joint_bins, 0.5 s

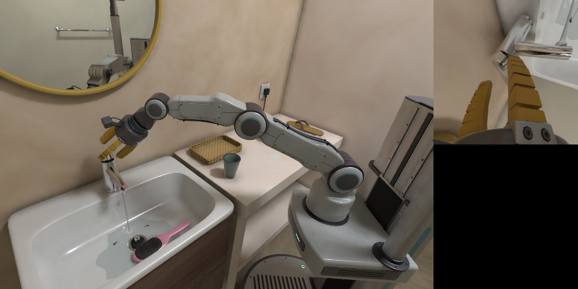R joints 2 59 34 41 124, 806 -23 1035, 71 -2 -70, -57 57 -59, 58. Torso joints 446. Camera 464 613 1446, -1 -87 -49, -100 -3 7

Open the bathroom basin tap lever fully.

127 102 171 109 126 145 128
